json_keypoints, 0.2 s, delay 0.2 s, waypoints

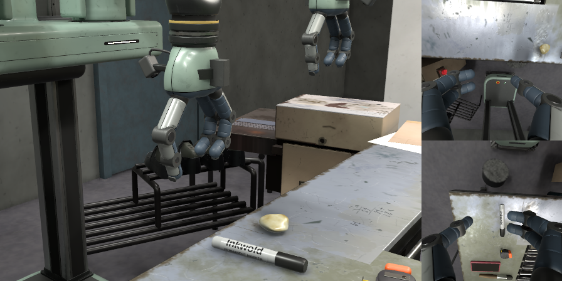R 663 -197 131, -1 0 -100, -11 99 0, 56, tips 0 -41 141, 12 32 132, -12 32 132. L 665 157 220, 0 0 -100, 0 -100 0, 59, tips 0 42 141, 12 -35 136, -12 -35 136. Camera 1060 -667 327, -60 76 -26, 78 62 0
{"right": {"points": [663.7, -197.3, 250.8, 667.1, -235.4, 130.7, 658.6, -159.4, 130.8], "thumb": [0.0, -41.4, 140.9], "index": [11.5, 32.2, 132.2], "middle": [-11.5, 32.2, 132.2]}, "left": {"points": [664.9, 156.9, 339.9, 664.8, 117.2, 219.9, 664.9, 196.7, 220.0], "thumb": [0.0, 41.5, 141.4], "index": [11.5, -35.0, 135.5], "middle": [-11.5, -35.0, 135.5]}}

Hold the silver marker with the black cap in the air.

{"right": {"points": [701.8, -161.7, 171.7, 704.7, -193.2, 51.6, 698.5, -129.7, 51.7], "thumb": [0.0, -35.2, 134.4], "index": [11.5, 30.9, 129.8], "middle": [-11.5, 30.9, 129.8]}, "left": {"points": [664.8, 156.9, 340.0, 664.7, 120.8, 220.0, 664.7, 193.2, 220.0], "thumb": [0.0, 35.3, 134.7], "index": [11.5, -33.9, 133.8], "middle": [-11.5, -33.9, 133.8]}}
